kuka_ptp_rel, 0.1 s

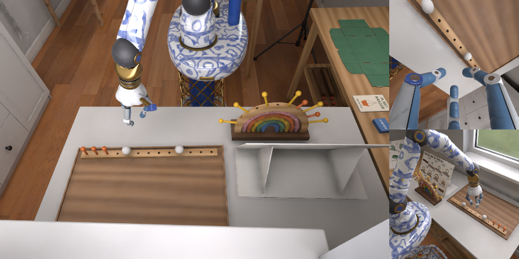R joints 5 29 -21 111 3 38 43, 463 -201 185, 1 -16 -99, 37 -92 15, 38, tips 0 -27 147, 23 14 147, -23 14 146. Torso joints 566. Base. Camera 993 50 836, -59 -6 -81, -4 100 -4

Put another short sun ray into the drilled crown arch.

PTP_REL {A1 1.49, A2 1.42, A3 0.40, A4 -1.56, A5 0.48, A6 0.00, A7 -1.23}
GRIP(38.2)
